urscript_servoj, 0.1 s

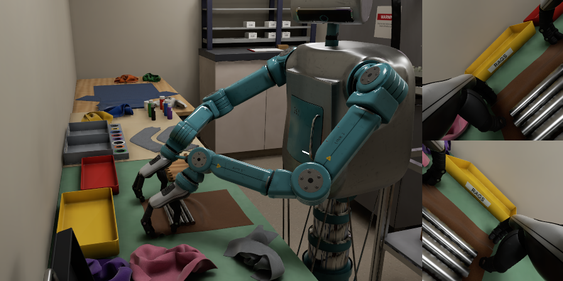R joints 64 23 -77 79 26 -64 65, 594 -105 16, 3 1 -100, 100 0 3, 43, tips 14 18 124, 21 76 126, 4 76 126. L joints 45 13 -45 79 10 -70 42, 595 105 16, 3 0 -100, -100 1 -3, 43, tips 14 -18 125, 21 -76 126, 4 -76 125. Torso joints 340. Base. Camera 749 1102 589, -27 -91 -31, -96 28 0
servoj([1.1089, 0.3937, -1.3465, 1.3785, 0.4607, -1.1093, 1.1368]) # right
rq_move(141) # right
set_thumb([0.014, 0.018, 0.124]) # right
set_index([0.021, 0.076, 0.126]) # right
set_middle([0.004, 0.076, 0.126]) # right
servoj([0.7926, 0.2251, -0.7926, 1.3738, 0.1804, -1.2228, 0.7361]) # left
rq_move(141) # left
set_thumb([0.014, -0.018, 0.125]) # left
set_index([0.021, -0.076, 0.126]) # left
set_middle([0.004, -0.076, 0.125]) # left
set_torso([0.340])
set_base([0.000, 0.000, 0.0000])

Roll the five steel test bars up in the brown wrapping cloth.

servoj([1.0960, 0.3914, -1.3526, 1.3771, 0.4337, -1.1044, 1.1555]) # right
rq_move(170) # right
set_thumb([0.016, 0.027, 0.123]) # right
set_index([0.021, 0.069, 0.125]) # right
set_middle([0.004, 0.072, 0.125]) # right
servoj([0.7813, 0.2275, -0.7954, 1.3727, 0.1710, -1.2072, 0.7426]) # left
rq_move(169) # left
set_thumb([0.016, -0.026, 0.123]) # left
set_index([0.021, -0.069, 0.124]) # left
set_middle([0.004, -0.073, 0.124]) # left
